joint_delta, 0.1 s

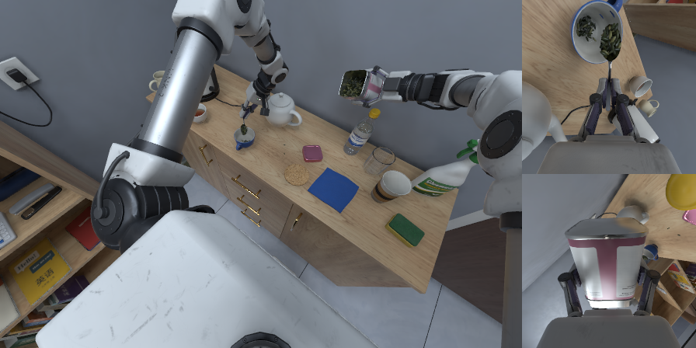R joints 116 -20 53 82 -58 -164, 719 139 283, 14 87 -48, -62 -29 -72, 73. L joints 121 18 85 -45 -58 69, 533 471 119, -32 40 -86, -68 53 50, 6. Torso joints 697. Camera 110 44 673, 39 31 -87, 63 -78 0

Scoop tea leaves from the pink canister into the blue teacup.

R501500502501500499487 L455420492425441578494
